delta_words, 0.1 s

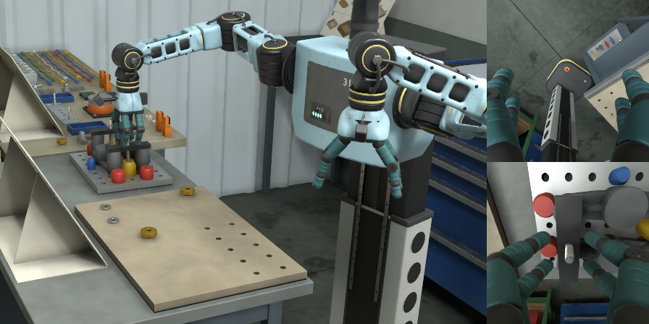R -275 704 2052, 0 100 0, -45 0 89, 35, tips 18 -26 131, 19 26 131, -19 26 131, -19 -26 131. L 218 496 1273, 0 100 0, -98 0 21, 112, tips 19 66 131, 19 -66 131, -19 -66 131, -19 66 131. Base. Camera 831, 2 35 94, 100 -5 0

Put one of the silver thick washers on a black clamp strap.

R right 1 up 40 near 30 tipaway 0 open 3t500500500i500502500m500502500r500499500 L right 0 tipaway 0 B500500500
